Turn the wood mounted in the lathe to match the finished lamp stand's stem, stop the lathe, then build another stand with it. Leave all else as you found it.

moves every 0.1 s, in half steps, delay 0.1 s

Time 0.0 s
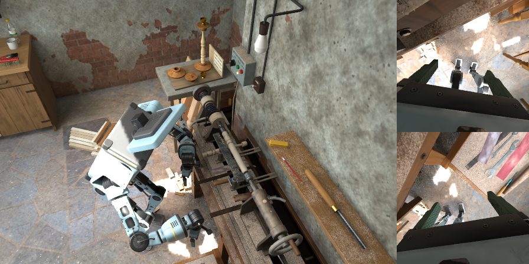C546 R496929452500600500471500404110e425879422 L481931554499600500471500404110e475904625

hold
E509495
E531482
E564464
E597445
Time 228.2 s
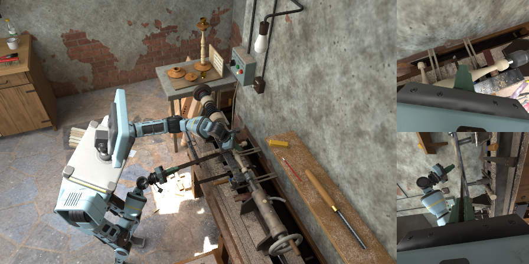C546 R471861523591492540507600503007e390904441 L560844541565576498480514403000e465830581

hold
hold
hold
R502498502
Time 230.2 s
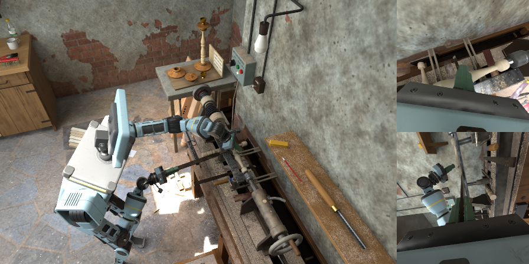C546 R471861523591491540508600503007e390904441 L560844541565576498480514403000e465830581

R490492498
R490494498
hold
hold
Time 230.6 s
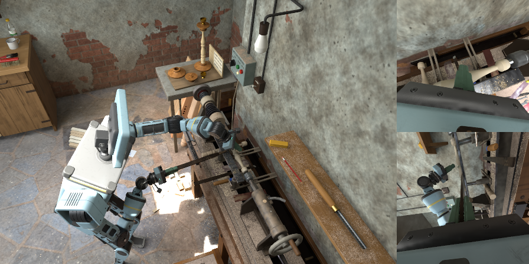C546 R469861523591492540507600503007e389904441 L561844541565576498480514403000e465830581

hold
hold
hold
hold
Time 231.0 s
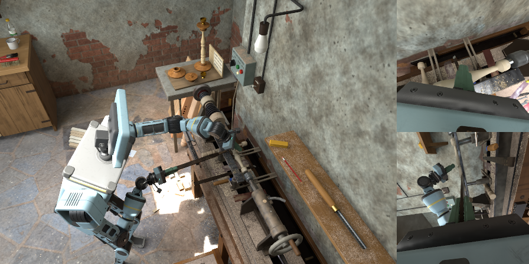C546 R469861523591492540507600503007e389904441 L561844541565576498480514403000e465830581

R498494502503500495500
R495494505504500493500 L500500502
R494496509502500492500 L499500504
R495496511501500494500 L497500503
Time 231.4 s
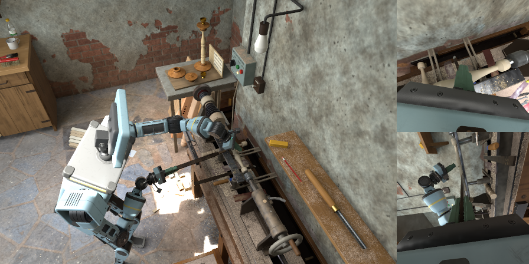C546 R469861523591490540509600504007e388904441 L561844541565576498480514403000e465830582

R498494508500500498500
R501492504500500500500 L500500502
R506494501 L500500502
R506496499502500498500
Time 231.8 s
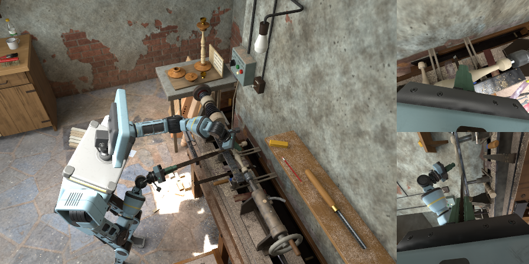C546 R468860525591493540507600502007e389904443 L560844541565576498480514403000e465830582

R504498499 L498498502
R502498500501500496500 L498498502
R502500500 L500500502
L500500502
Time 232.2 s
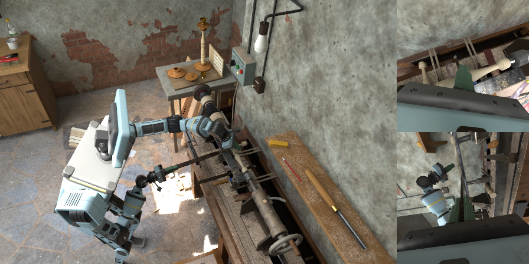C546 R469861525591493540507600503007e389904443 L560844542565576498480514403000e465830583

L499500504500498500500
hold
R502498500 L500500502
L500500502
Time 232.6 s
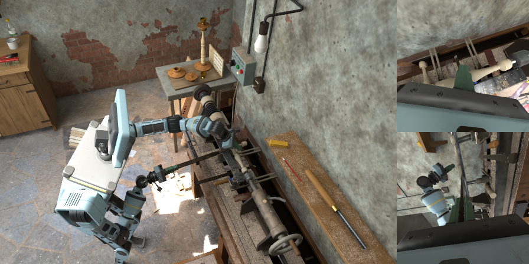C546 R469861525591492540507600503007e389904443 L560844542565576498481514403000e465830583

L500500502
L499500504
hold
hold
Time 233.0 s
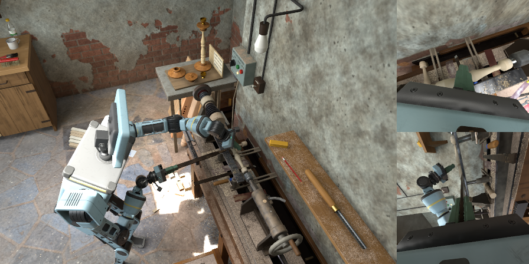C546 R469861525591492540507600503007e389904443 L560844543565576498481514403000e465831583

hold
R502498500
hold
R504498501
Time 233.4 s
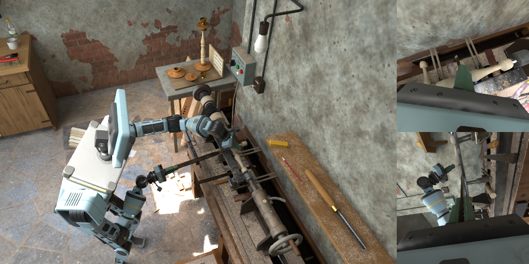C546 R469861525591492540507600503007e389904443 L560844543565576498481514403000e465831583

hold
hold
hold
hold
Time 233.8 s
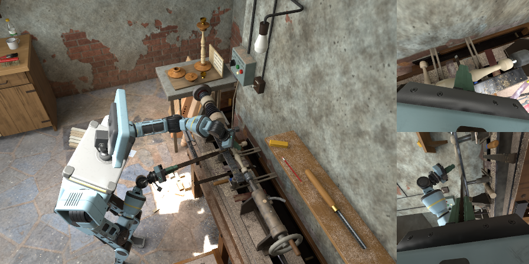C546 R469861525591492540507600503007e389904443 L560844543565576498481514403000e465831583

R504496501
Re508498500
hold
hold
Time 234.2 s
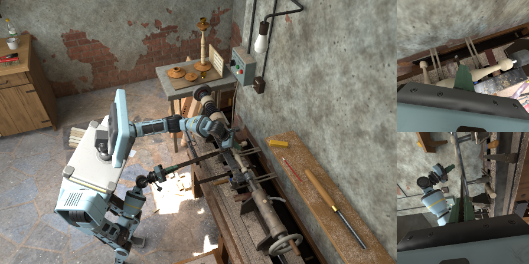C546 R470861525591492540507600503007e390904443 L560844543565576498481514403000e465831583

R500498500
hold
hold
hold
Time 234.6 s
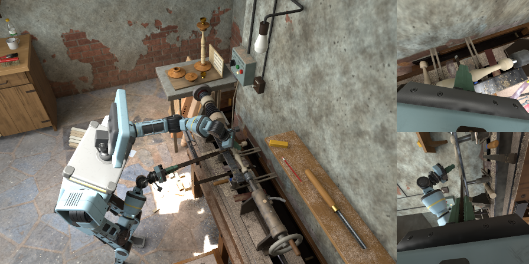C546 R470861525591492540507600503007e390904443 L560844543565576498481514403000e465831583

R502498500
hold
hold
hold
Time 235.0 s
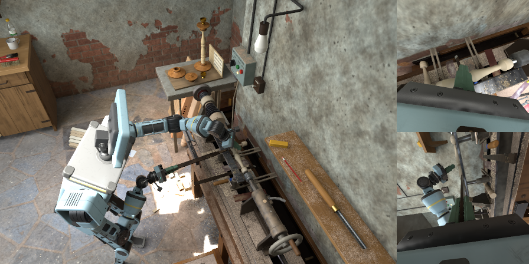C546 R470861525591492540507600503007e390904443 L560844543565576498481514403000e465831583

hold
hold
R500500500
hold
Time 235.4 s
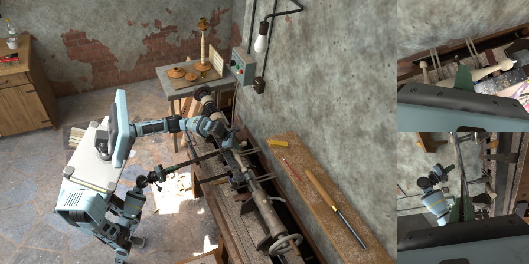C546 R470861525591492540507600503007e390904443 L560844543565576498481514403000e465831583

hold
hold
hold
hold
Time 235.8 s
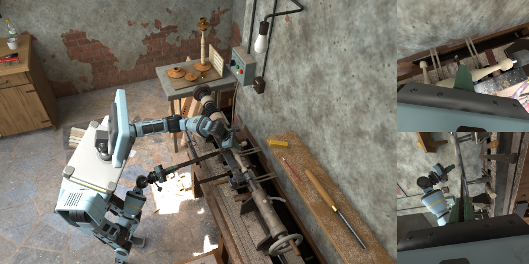C546 R470861525591492540507600503007e389904443 L560844543565576498481514403000e465831583

hold
hold
hold
hold
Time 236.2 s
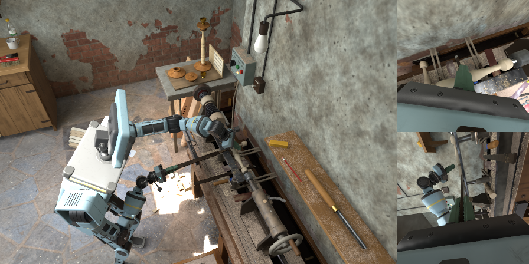C546 R470861525591492540508600503007e389904443 L560844543565576498481514403000e465831583

hold
hold
hold
hold
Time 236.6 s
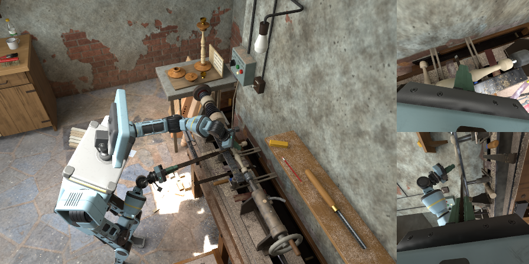C546 R470861525591492540508600503007e389904443 L560844543565576498481514403000e465831583

hold
hold
hold
hold
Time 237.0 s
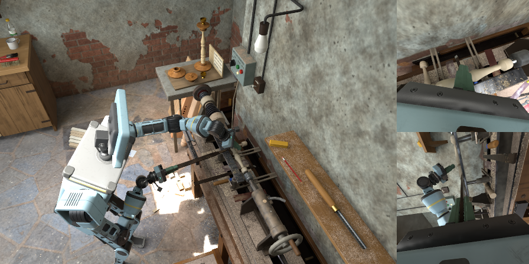C546 R470861525591492540508600503007e389904443 L560844543565576498481514403000e465831583

R504498501501500496500
hold
hold
hold
